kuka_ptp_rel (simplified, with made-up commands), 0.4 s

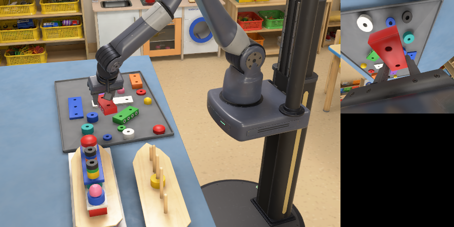R joints -3 44 80 -34 58 -75, 568 -80 144, 6 -47 -88, 99 12 1, 45. Torso joints 517. Base. Camera 794 1232 865, -29 -81 -51, -94 34 0

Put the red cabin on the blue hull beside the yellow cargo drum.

PTP_REL {A1 -12.62, A2 -0.65, A3 -3.52, A4 4.35, A5 11.13, A6 11.72}
GRIP(34.2)
